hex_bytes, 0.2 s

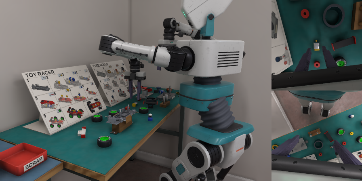R 198 139 1234, 0 100 0, -83 0 -55, 128. L -3 331 1245, 0 100 1, 92 0 -39, 41. Base. Camera 392, 0 22 97, 100 -1 0

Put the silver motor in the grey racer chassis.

8008008008008008000008037F28E68018028FFAD4800800800
